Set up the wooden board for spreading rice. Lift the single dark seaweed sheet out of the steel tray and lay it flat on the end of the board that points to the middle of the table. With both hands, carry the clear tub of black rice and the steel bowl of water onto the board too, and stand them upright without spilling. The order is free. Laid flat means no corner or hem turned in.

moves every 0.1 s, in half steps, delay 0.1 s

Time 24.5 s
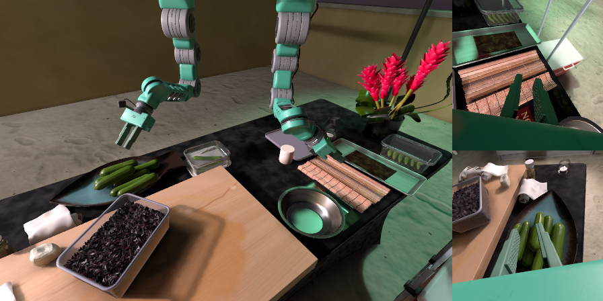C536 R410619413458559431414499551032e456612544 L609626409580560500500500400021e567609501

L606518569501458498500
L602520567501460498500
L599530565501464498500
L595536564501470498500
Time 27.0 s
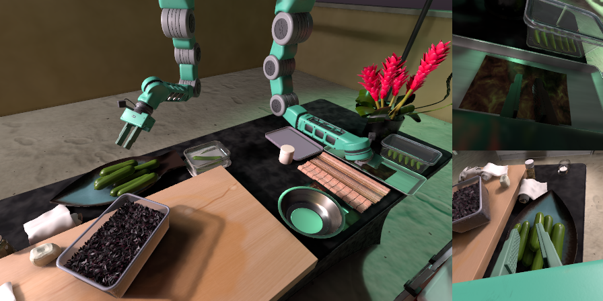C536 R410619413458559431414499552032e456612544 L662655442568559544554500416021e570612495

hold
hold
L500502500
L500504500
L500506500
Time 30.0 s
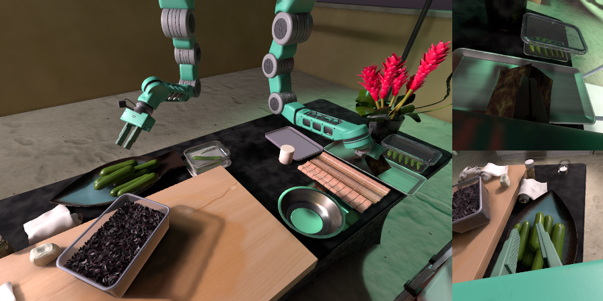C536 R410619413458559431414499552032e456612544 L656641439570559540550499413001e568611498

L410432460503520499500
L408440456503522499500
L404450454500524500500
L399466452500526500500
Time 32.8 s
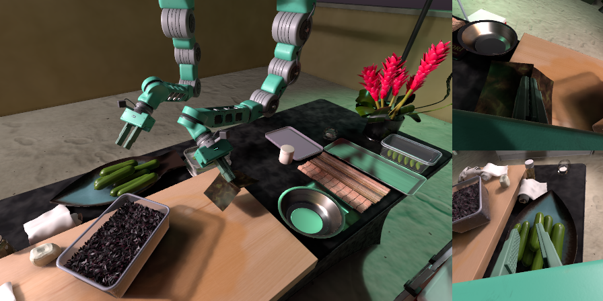C536 R410619413458559431414499552032e456612544 L508627375554555436423501436001e543604479

L439564475499514502500
L459564483499510502500
L474560489
L487550495
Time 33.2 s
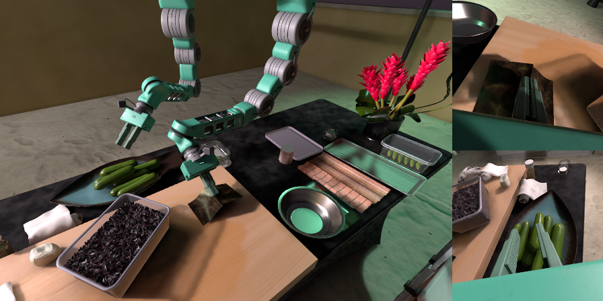C536 R410619413458559431414499552032e456612544 L495638371548555431417501444001e537603475

L494538499
L498524499
L500512500500502500500
hold
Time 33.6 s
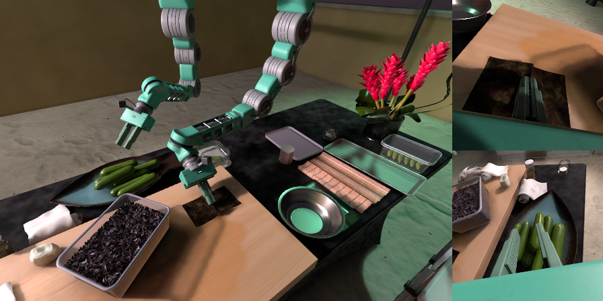C536 R410619413458559431414499552032e456612544 L494646370547555431417501444001e536603475

L500502500
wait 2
L500502500
L500502500500500500512
hold
L500502500
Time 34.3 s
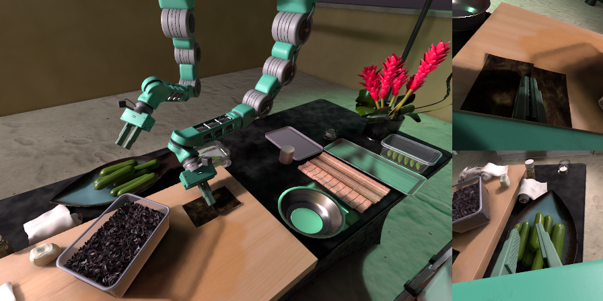C536 R410619413458559431414499552032e456612544 L494647370547555430417501445001e536603475

hold
hold
hold
L502502501
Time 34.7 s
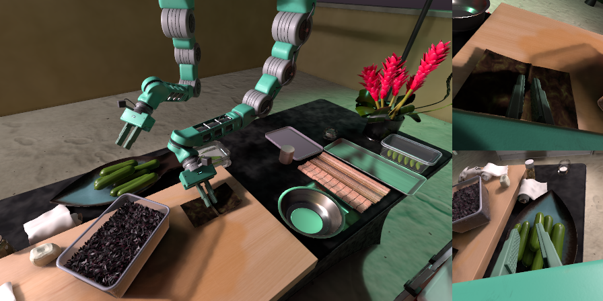C536 R410619413458559431414499552032e456612544 L494646370546555430417500445013e536603475

R505500498 L502494501
R513500498498500499500 L502482501
R527500492499498497500 L503456499
R541500486499496497500 L507438499499500502504
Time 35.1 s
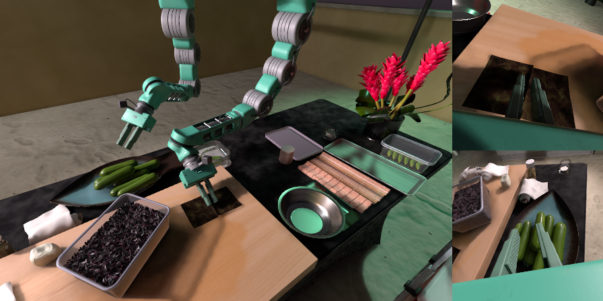C536 R411619413458559431414499552032e456612544 L494644370547555430417501445013e536603475

R562500476498494495500 L522432500
R581500470499494493500 L542442502500500504506
R602502465500492491500 L568462504499500506500
R616500459498492490497 L586480504497500510508
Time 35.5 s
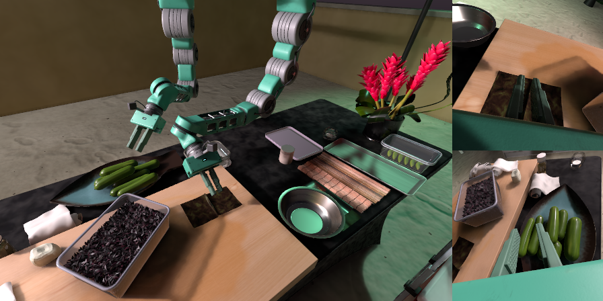C536 R421619409462560430413502549032e454612543 L498634370545555430416499445013e540604477

R624502457498490490497 L597492505497500510500
R624502457498490490500 L598494506497502510503
R625500455499490488500 L599496505497502510500
R625500455499490488500 L601496506496500512500
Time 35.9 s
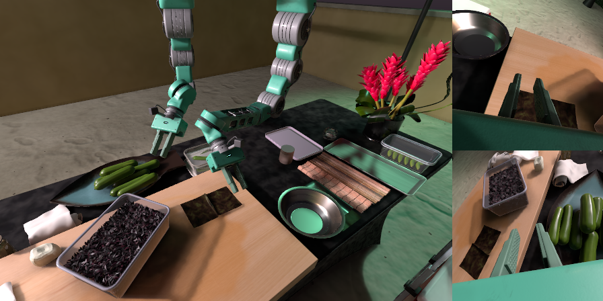C536 R444620400470561427410508544032e452613535 L515631371541557429416493446025e552608485

R625500455499490488500 L601496506496500512500
R624500457498490490500 L598496506496500512504
R624500457498490490500 L598496506497500510500
R626502458498490490500 L598496506497500510500
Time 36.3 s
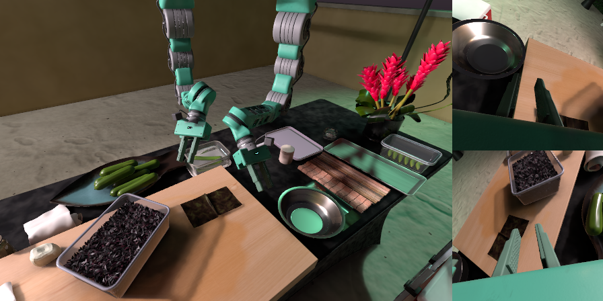C536 R468620391479563425409515538029e454613523 L534630372536559428417485447028e563611495

R624508457498490487500 L599498505497502510500
R622514458498490487500 L597504505497502510500
R621524459498488490500 L597510505497500510500
R621530459498488490500 L594514506497500510500
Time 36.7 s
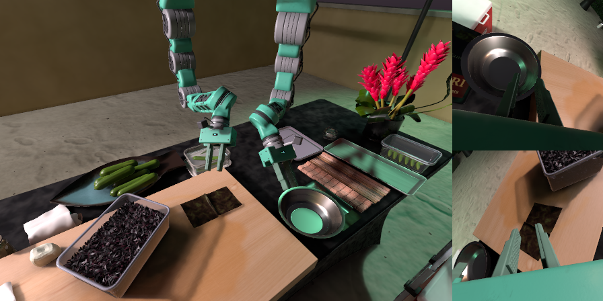C536 R492621382488563423408522532029e460611512 L553630372531560426418478448028e569611505

R619536458498490490500 L594514506497500510500
R617538458498490490500 L594516506497502510500
R615538461498490490500 L594516506497502510500
R613538460498490490500 L592518505497500510500
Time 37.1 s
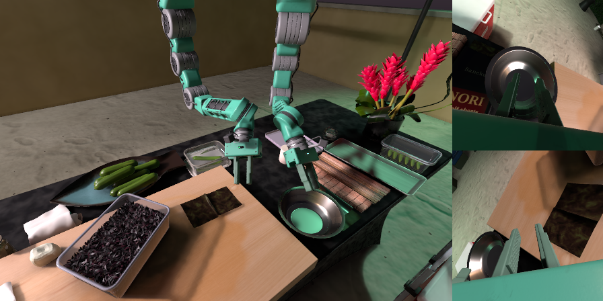C536 R518628373497562422407528525029e469608502 L574633373526561425419471449028e569611513

R604534464498490490500 L585516506498500508500
R592530467498492490500 L574512505498500508500
R566522478499494493500 L553508503
R541516486498496495500 L533506502
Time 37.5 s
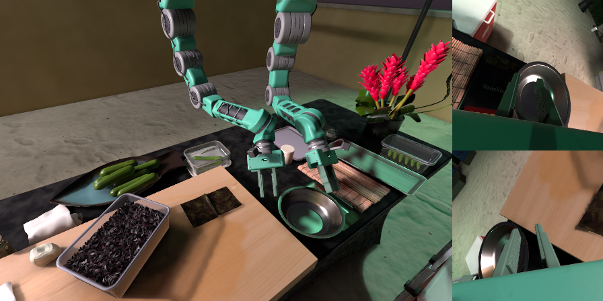C536 R537634366505562421408534520029e478602493 L590636374522561424421466449028e566610515

R519508494 L515504501499500502500
hold
hold
R498500499
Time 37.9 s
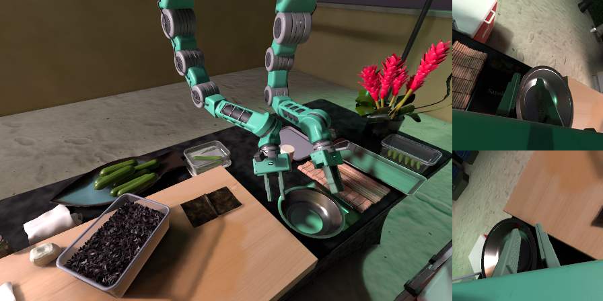C536 R541636365507561421408535519029e480600491 L593636374521561424421465450028e565611515

hold
hold
R503506499 L498506499
R505512498 L495512497
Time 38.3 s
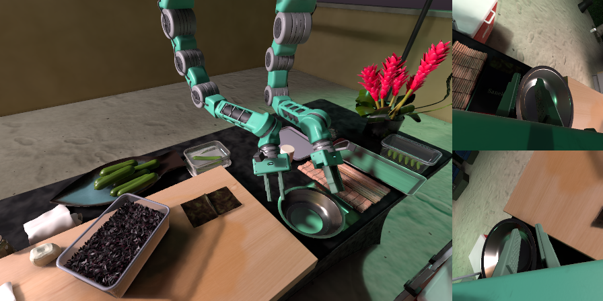C536 R541636365507561421408535519029e480600491 L593636374521561424421465450028e565611515

R511526497502500501500 L492524494
R514536494 L489534490501500498500
R517544493 L488542489
R517540493 L488540489
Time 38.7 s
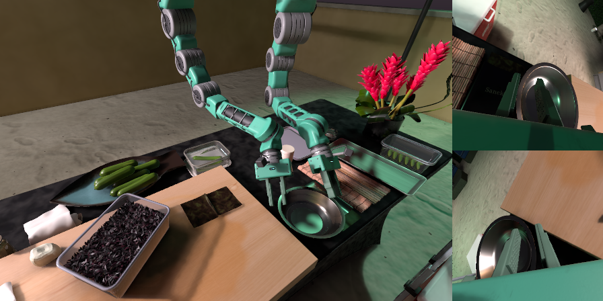C536 R543641364507562422408535519029e482599489 L591641373522562424421465449028e565611514

R511532497 L490532493
R508522497 L494520495
R503510499500498500500 L496510498
hold
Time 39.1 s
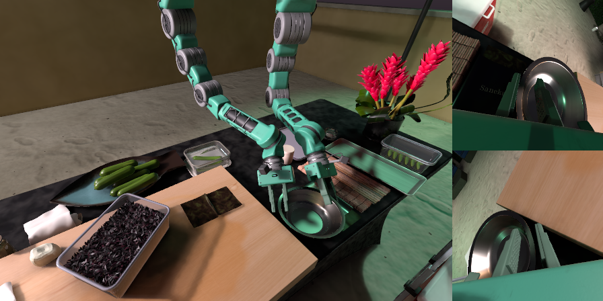C536 R545646363507562421408535519029e484597488 L589647371522562424421466449028e566612513

hold
R500500500500500500471 L500500500500500500472
hold
hold
hold
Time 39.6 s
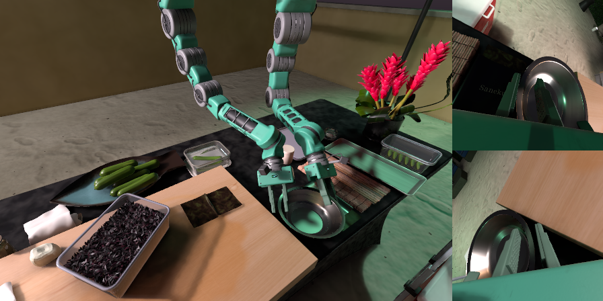C536 R545647363508562422408535518029e484597488 L589647371522561424421466449028e566612513

hold
hold
hold
L502500501502500501500
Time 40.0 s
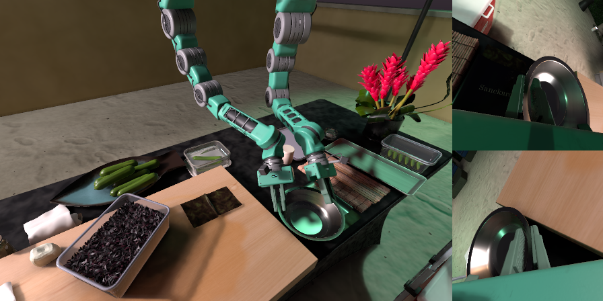C536 R545647363508562422408535518014e484597487 L589647371521561424421465450014e566612513

hold
L502502501
hold
hold
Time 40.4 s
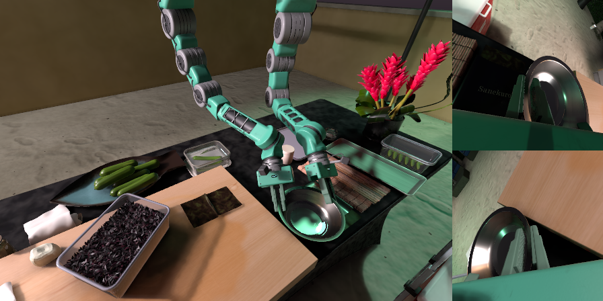C536 R546647363510561421408536516013e483598488 L589647371519561423420465452013e565612513

R499498502 L501496503
R499490502 L501490503
R499474502 L501474503
R497458501 L502458501
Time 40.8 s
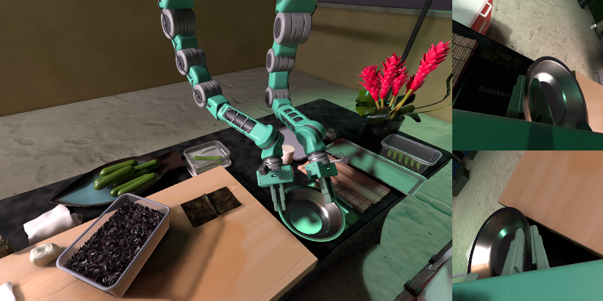C536 R545646363510562422408535516012e483598488 L589646371519562424420465451012e565612513

R494440495 L498440495
R492430489 L489434490
R480428483499500502500 L474432482
R464434474 L458436473499504497500
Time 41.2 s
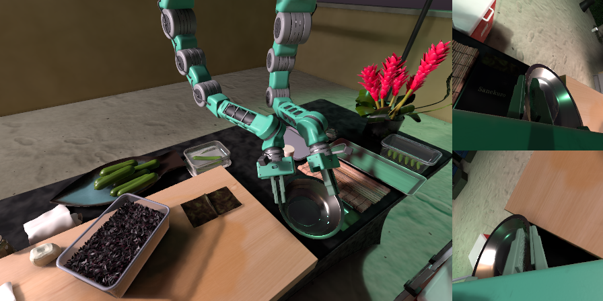C536 R544637363508562422408535519010e483597488 L589637371521562425422465449011e566611512

R444448464499502502500 L438448459499506497500
R429460454499504502500 L423462448
R415476446497506501500 L409476437500508500500
R405484441497506501500 L399486429500510500500
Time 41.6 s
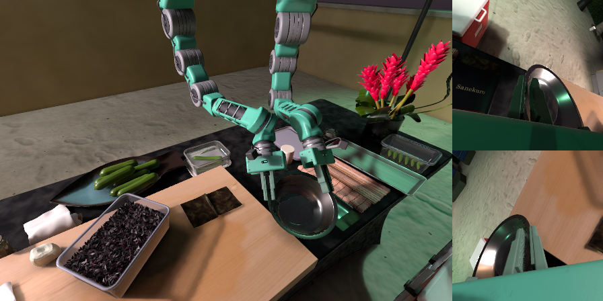C536 R532627356506563422409535522010e480597486 L577627363521562424421465450010e567611504

R397492439497508501500 L392494425501512498500
R397496439498506504500 L392498425501512498500
R404504443498506504500 L398504431498512499500
R414510448498506504500 L409510437498510499500
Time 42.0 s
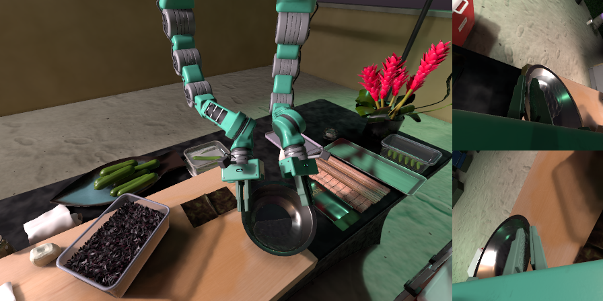C536 R512626345502563422410535527010e474596481 L557626350516562423418465455010e565610490

R427520457 L421520447
R444524464496502503500 L436526458501506498500
R463530476 L454530471
R478534486499500502500 L470534484501504498500
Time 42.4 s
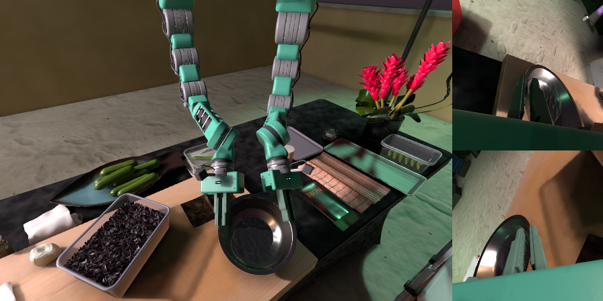C536 R499630337499562422411536529010e470594477 L545630341514561422417465458010e561609480

R490538497 L482540495
R495542506 L489544503
R498540508 L493540505
L495536506
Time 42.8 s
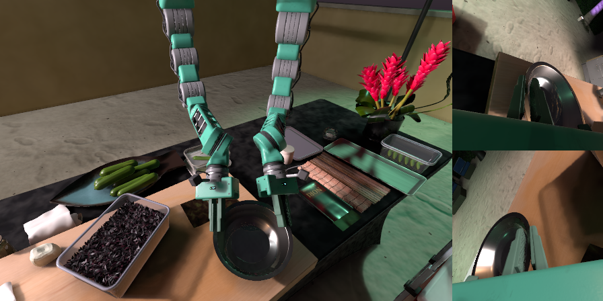C536 R496632335501559419411537526011e468594476 L541632338511559420415464461011e560609479

R501528507
hold
hold
hold
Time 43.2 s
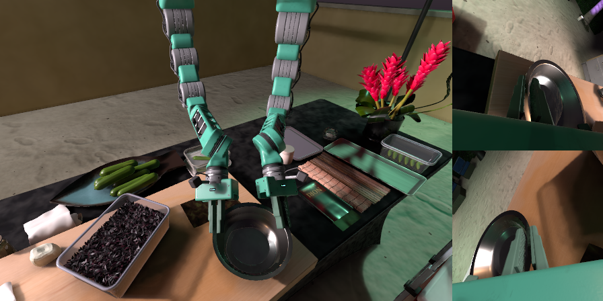C536 R496633335500559419411537526011e468594476 L541633338511559420415464461011e560609479

hold
R503522508505504503500 L499524506507498499500
R502522510504504502500 L498524508503498499500
R501522512500504500500 L497522510501498498500
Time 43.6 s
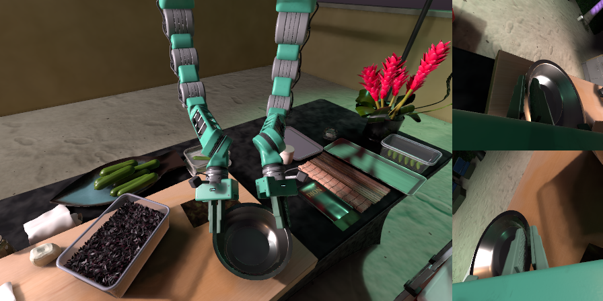C536 R496633335500558419411537526011e468594477 L541633338511559420415463462011e560609479

R501520512497504501500 L497520510497496496500
R501518512496504500500 L497518510495496497500
R501516512495502502500 L499518511495496497500
R501514512496502500500 L497514510495498497500
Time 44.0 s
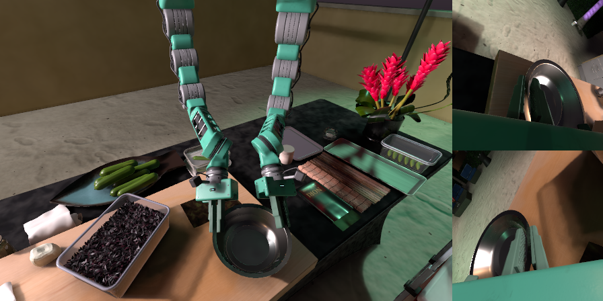C536 R496634336501553415411539524012e468597479 L541634339512553416415462464011e561610482

R502512510496504500500 L497512510496498498500
R500510509497504501500 L497512510498496499500
R501508507499504502500 L497510510501496498500
hold
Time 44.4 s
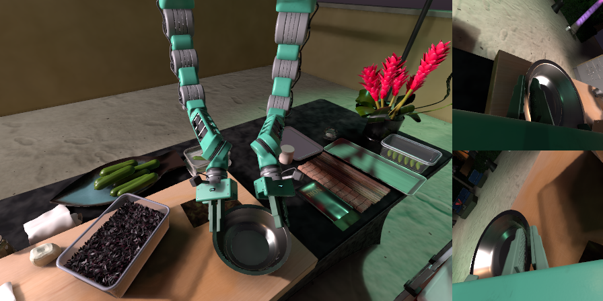C536 R496635337501549413411541522011e467599482 L541635340512548413415460466011e562611485

hold
hold
R502508505503504499517 L497508505503498499516
hold
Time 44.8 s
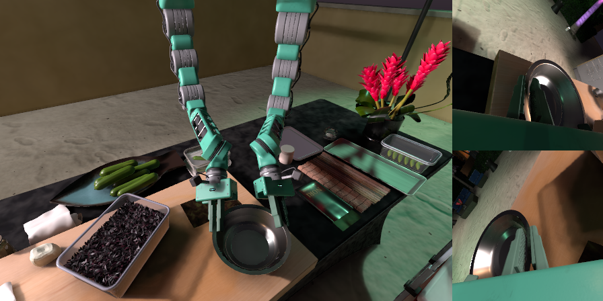C536 R496635337501549413411541521011e467599482 L541635340512548413415461466011e562611485

hold
hold
hold
L502504501
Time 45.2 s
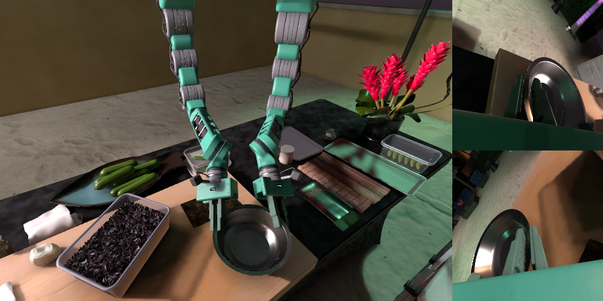C536 R496635337502548412412542521011e467600483 L540636341512549413415461466020e562611485

hold
hold
hold
hold
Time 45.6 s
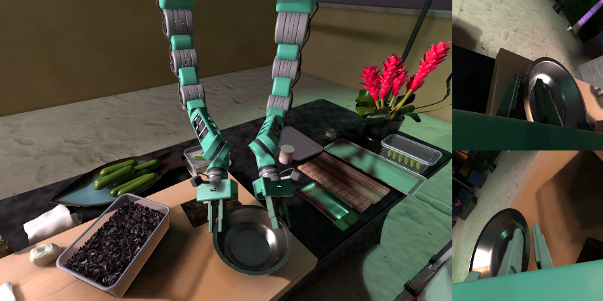C536 R496636337500549413412541523023e467599482 L540636340513549414415461465028e562611485

hold
hold
R497496501499500502492 L502496501500500500492
R495488502 L505488503
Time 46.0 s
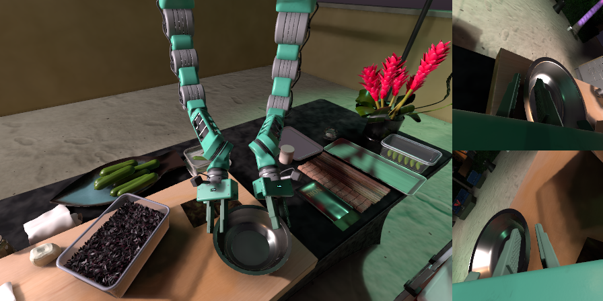C536 R496636337500550413412541523029e467599482 L540636340513549414415461465028e562611485

R489474503 L511472506
R483456507500500500510 L515456510500500500510
R478438516 L518438518
R476426528501500498506 L516428531502500501507
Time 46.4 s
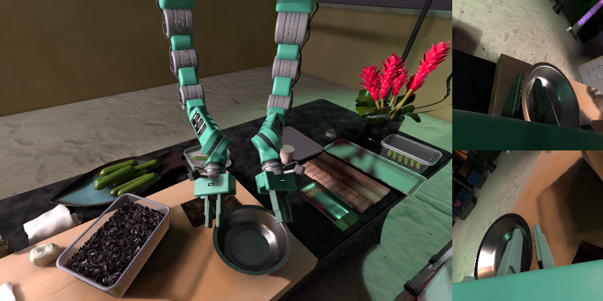C536 R494632338500549413411540523022e466600484 L542631341513549414415461465021e562611486

R481422544 L510420546
R486420556 L503420558
R493424562 L497424562
R494432558 L494434558
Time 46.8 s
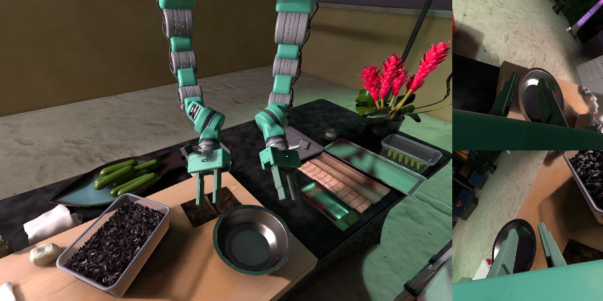C536 R490615347500549413412541523037e464603490 L544614351513550414415461465036e564611491

R496446546 L496446547
R498464530 L497462532
R500480518 L498480517
L499492506
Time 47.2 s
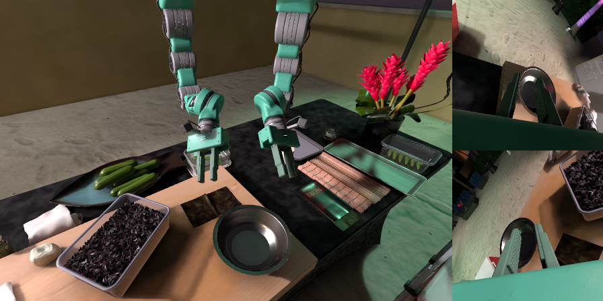C536 R490605355500549413412541523028e463605496 L544605359513550414415461465028e565610496

hold
hold
hold
hold
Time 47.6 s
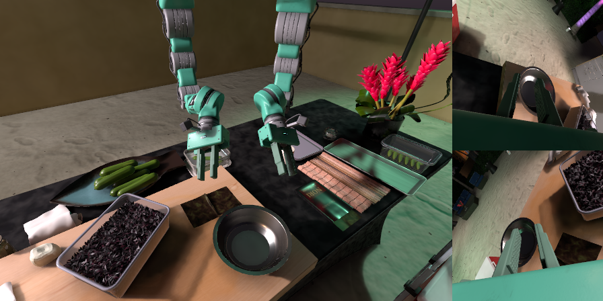C536 R490605356500550413412541523028e463605496 L544604360513550414415461465028e565610496

hold
hold
hold
hold
